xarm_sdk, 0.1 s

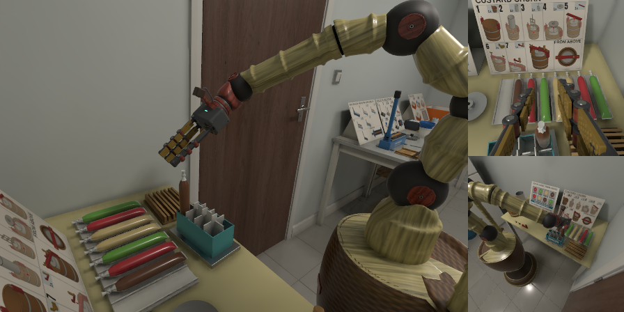R 659 48 268, 51 58 -64, 76 -65 3, 37. Base. Camera 392 662 540, 15 -92 -37, -98 -19 7
arm.set_servo_cartesian([658.8, 48.5, 267.9, 177.7, -50.5, 51.3])
arm.set_gripper_position(241)
base.move(0.0, 0.0, 0.0)

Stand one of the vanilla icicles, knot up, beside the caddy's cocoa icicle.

arm.set_servo_cartesian([681.0, 65.1, 263.0, 178.2, -41.1, 52.4])
base.move(0.1, 0.2, 0.0)
